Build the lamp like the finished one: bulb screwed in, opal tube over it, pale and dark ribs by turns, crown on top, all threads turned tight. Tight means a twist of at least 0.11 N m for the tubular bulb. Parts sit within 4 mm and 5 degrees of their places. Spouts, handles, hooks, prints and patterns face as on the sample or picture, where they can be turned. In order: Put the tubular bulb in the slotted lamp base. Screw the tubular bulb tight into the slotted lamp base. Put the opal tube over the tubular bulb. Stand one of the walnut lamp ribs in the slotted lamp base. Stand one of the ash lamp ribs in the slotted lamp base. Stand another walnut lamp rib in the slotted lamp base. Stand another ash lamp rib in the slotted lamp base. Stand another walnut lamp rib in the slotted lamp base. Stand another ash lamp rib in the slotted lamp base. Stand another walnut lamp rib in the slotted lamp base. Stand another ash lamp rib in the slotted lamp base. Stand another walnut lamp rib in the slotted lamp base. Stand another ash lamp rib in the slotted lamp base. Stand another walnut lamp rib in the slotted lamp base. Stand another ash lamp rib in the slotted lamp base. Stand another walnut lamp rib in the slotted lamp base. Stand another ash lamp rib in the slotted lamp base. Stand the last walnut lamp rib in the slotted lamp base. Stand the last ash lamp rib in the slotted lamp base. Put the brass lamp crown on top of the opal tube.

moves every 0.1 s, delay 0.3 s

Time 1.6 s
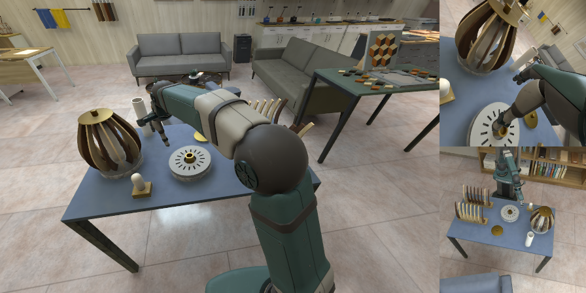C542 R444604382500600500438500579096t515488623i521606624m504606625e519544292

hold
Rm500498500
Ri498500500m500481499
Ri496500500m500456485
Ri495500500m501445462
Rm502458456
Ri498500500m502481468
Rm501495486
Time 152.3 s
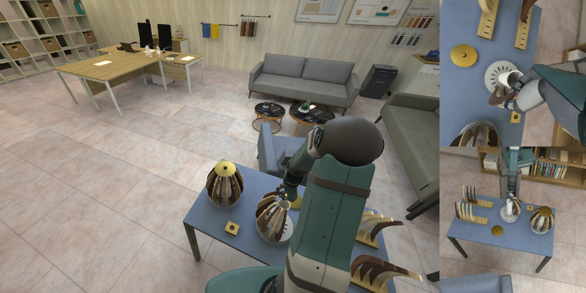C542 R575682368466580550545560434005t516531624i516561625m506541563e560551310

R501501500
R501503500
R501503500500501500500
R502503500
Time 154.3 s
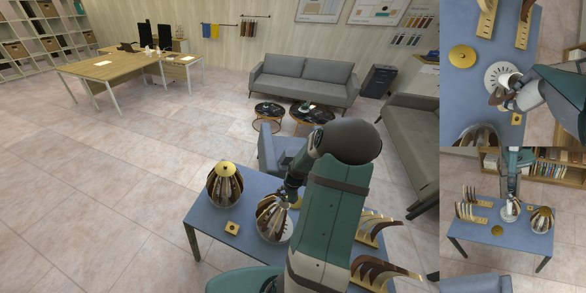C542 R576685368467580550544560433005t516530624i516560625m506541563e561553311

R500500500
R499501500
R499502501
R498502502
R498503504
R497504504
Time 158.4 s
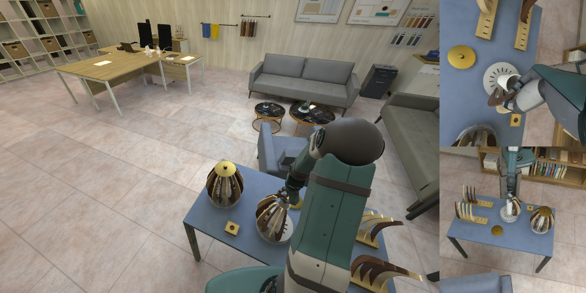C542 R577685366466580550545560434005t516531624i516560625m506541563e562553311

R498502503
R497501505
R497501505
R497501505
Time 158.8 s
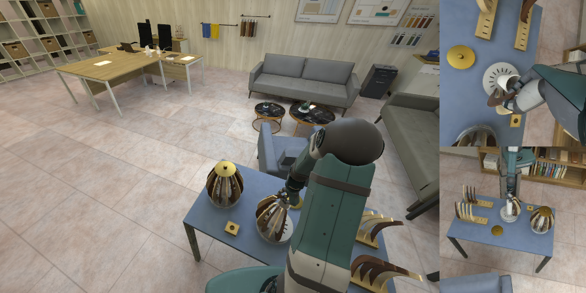C542 R577687366466580550545560434005t516531624i516560625m506541563e562553311

R497501505
R497501505
R497502504
R497502504
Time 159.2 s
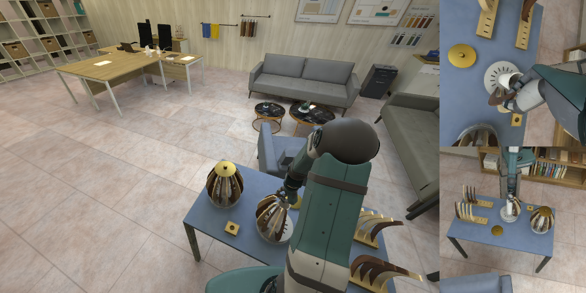C542 R576687368466580550545560434005t516531624i516560625m506541563e561554313

R497503504
R496504503
R497504501
R498502500
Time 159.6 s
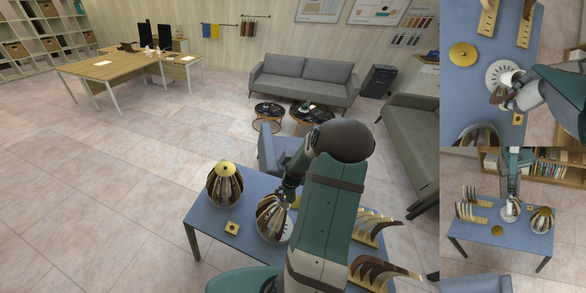C542 R575688370466580550545560434005t516530624i516560625m506541563e561555314

hold
R500500500
hold
Rt501509498i501492498
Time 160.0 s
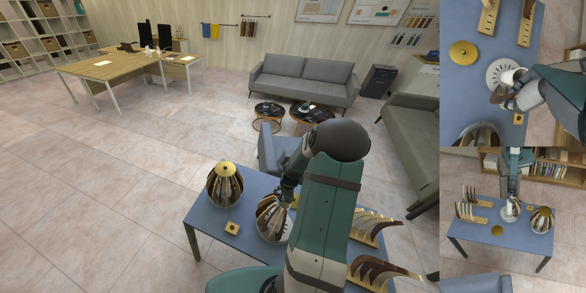C542 R574689370466580550545560434005t516530624i516560625m506541563e560556315

R500499500t500502500i500498500
R500497500t500499500i500502500
R500496500t500497500i500503500
R501495499t500495500i500507500m500500501
R503493497500501500500t500495500i500507500m500502505
R507489495500503500500t500498500m501501505
R514484492500506500500i500502500m501500506
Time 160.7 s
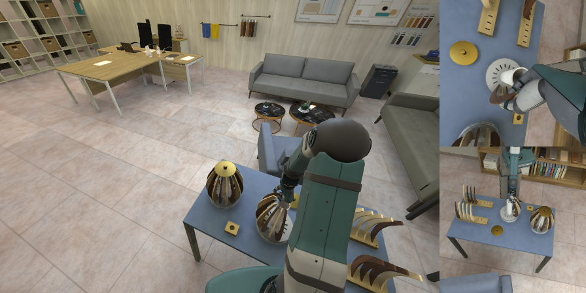C542 R574688370466580550545560434008t516528624i516562625m506541563e560556315

R523483489500509500500m500500504
R533488488500512500500m500502505
R542493488500515500500m500501502
R551498487500519500500m500500502
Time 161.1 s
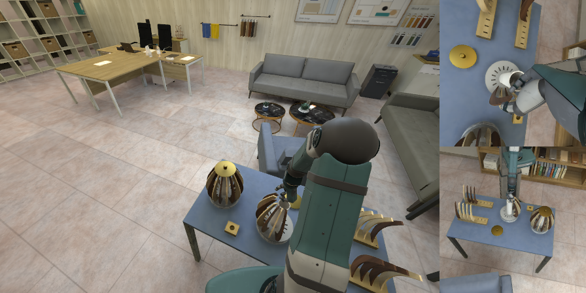C542 R577684368468580551542560432016t516525624i516569625m506542569e561553311

R557500486500521500500m500501502
R562500485500522500500m500501502
R564500485500522500500
R564500485500522500500
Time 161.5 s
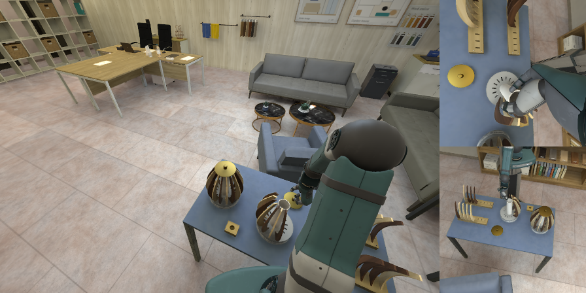C542 R594680363480580557526560425016t516525624i516569625m506543572e567551306

R564500485500521500500
R564501486500520500500
R565503487500519500500t499500500
R565508490500518499500
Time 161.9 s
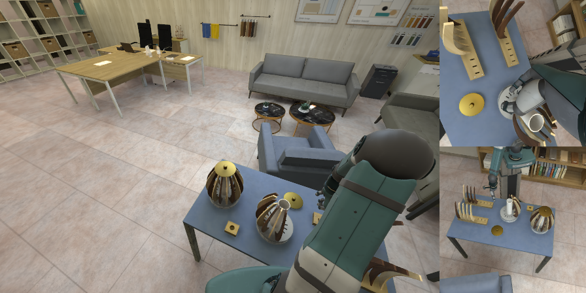C542 R621680357499580560501560420016t516525624i516569625m507544574e579555304

R562514493501516499500
R555521498501513499500
R546524502500510499500
R535525505500507500500
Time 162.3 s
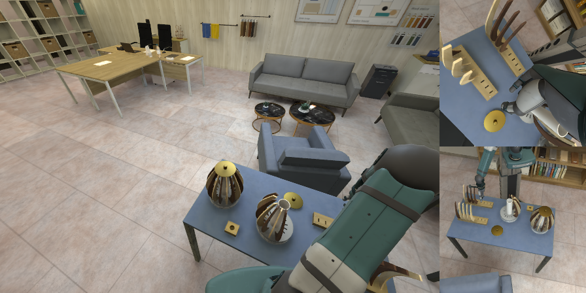C542 R649682352515580558479560422016t515525624i516569625m507544574e593564303

R525521506500505500500
R514515505
R506509503501501499500
hold
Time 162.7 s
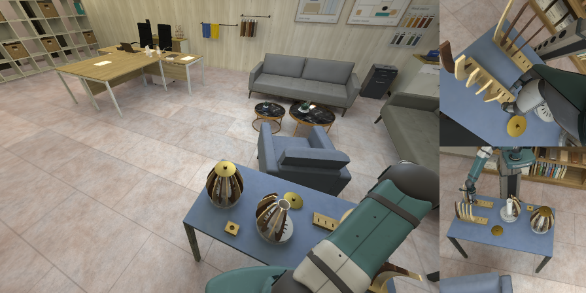C542 R670691352523580555468560427016t515525624i516569625m507544574e604579305

hold
hold
hold
Rt500505500i499495500
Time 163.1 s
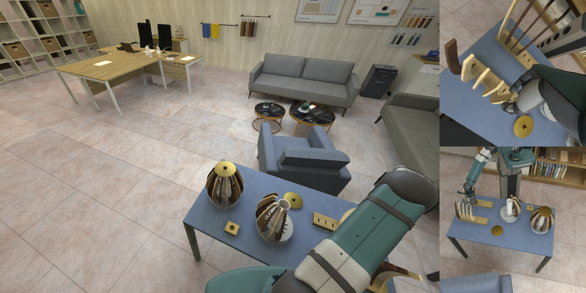C542 R674696353525580554466560428016t515525624i516569625m507544574e607585306

hold
Rt500505500i500494500
Rt500504500i501494500
Rt500504500i501494500
Rt500501499i500498499
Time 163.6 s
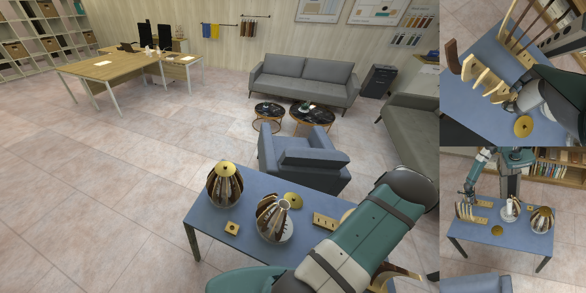C542 R674695353526580555466560428012t515528624i515566626m507544574e607585306

Rt501506498i501494498m500500499
Rt501511496i501490496m500500497
R500499500t501513496i502487496
R500497500m500500497
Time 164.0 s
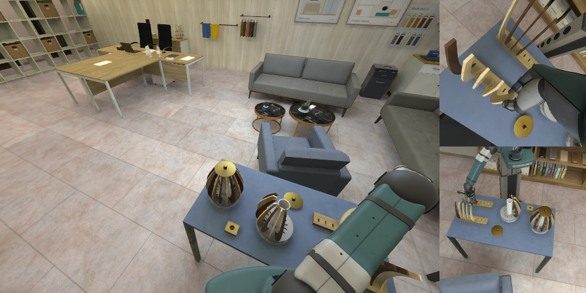C542 R674695353525580555466560428008t515530625i515562626m507544574e607585306

R500495500m500500497
R500491500m500500497
R500487500m500500497
R500484500
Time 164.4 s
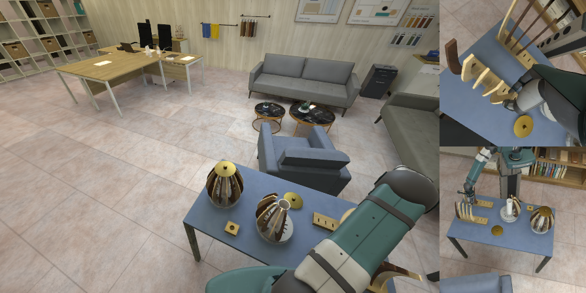C542 R674695353525580555466560428006t515531624i515561625m507544571e607585306

R499481500m500500497
R496476501500499500500
R491474503
R482476505500497500500m500500497
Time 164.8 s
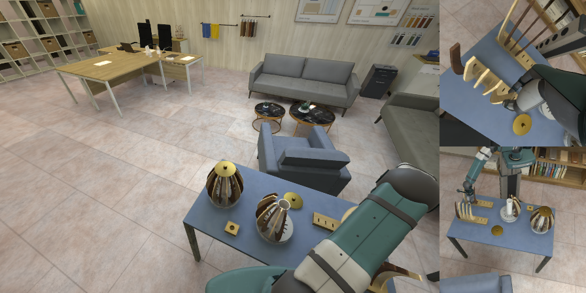C542 R674690353525580555466560428006t515531624i515561625m507544568e606582305

R473481507500496500500
R462489509500494500500
R453495512500493500500
R445499514500491500500
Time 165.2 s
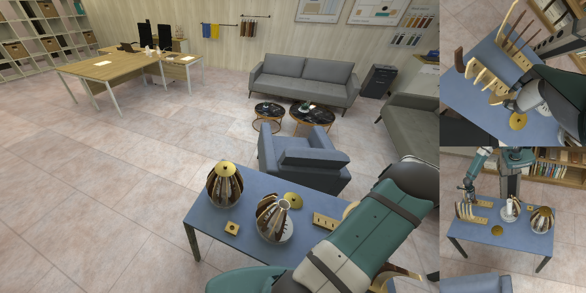C542 R670680354524580555468560427006t515532624i515561625m507544565e601574304

R440500515500489501500
R437500515499488501500
R437499516500488501500
R437500516500487500500
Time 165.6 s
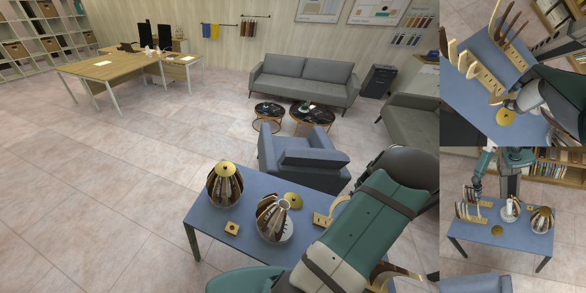C542 R651677359519579558475561424006t515532624i515561625m507544563e591565305

R437500516500487500500
R437500516500486500500
R438500516500486500500
R441500515499486500500
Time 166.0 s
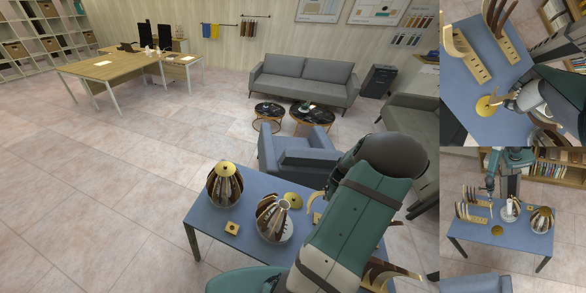C542 R624677366509580560489561421006t515532624i515561625m507544563e579557307

R445501512499487500500
R454503507500488500500
R463506500500491500500
R474509494500494500500
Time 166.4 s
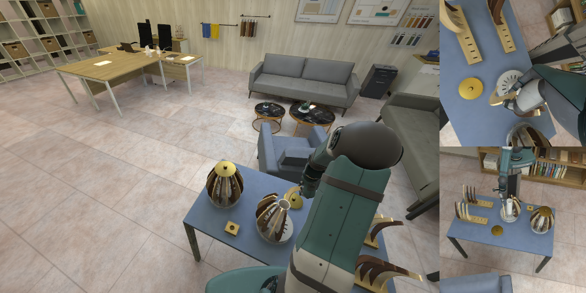C542 R598677372497580560505560420006t515532624i515561625m507544563e567553309

R484510490500497500500
R493508491
R498505494
R500502497
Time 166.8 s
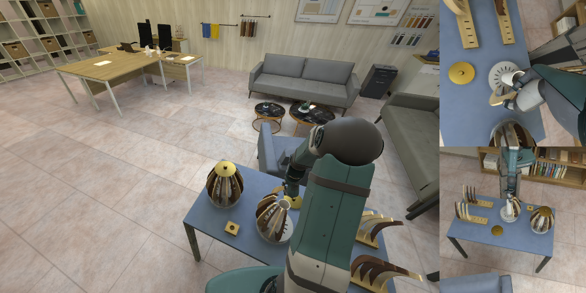C542 R581680373489580559515560422006t515532624i515561625m507544563e560552311

hold
hold
Rm499497500
R500500500
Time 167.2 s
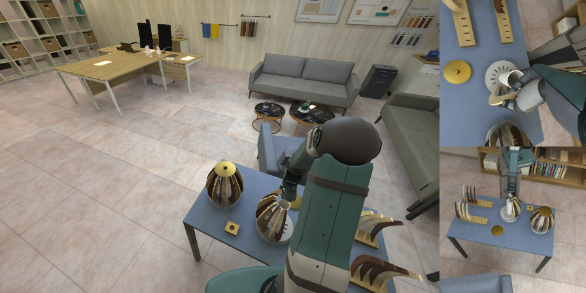C542 R579682370488580559516560422006t515532624i515561625m507544563e560552311

hold
Rm499498500
hold
hold
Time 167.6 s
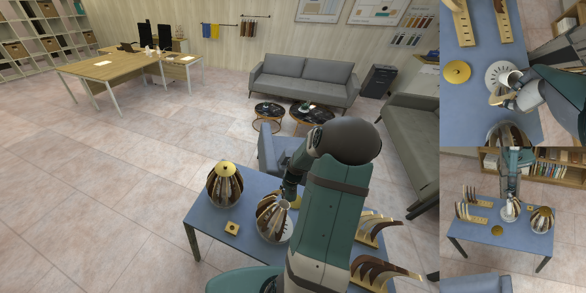C542 R579682370488580559516560422005t515532624i515561625m506542564e560552311

hold
hold
hold
hold
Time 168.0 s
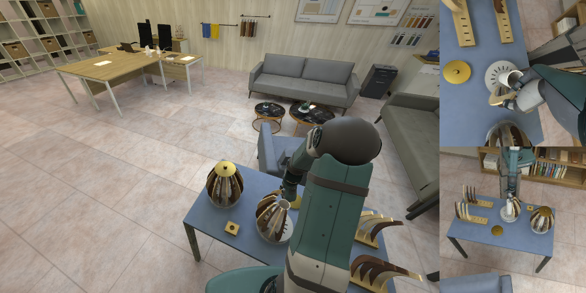C542 R579682370488580559516560422004t515532624i515561625m505540564e560552311

hold
hold
hold
R500502499
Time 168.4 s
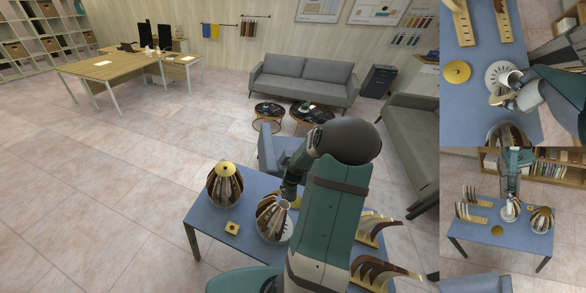C542 R579682370488580559516560422004t515532624i515561625m505540564e560552311

R500503499
R500503499
R500503499
R500503499500501500500
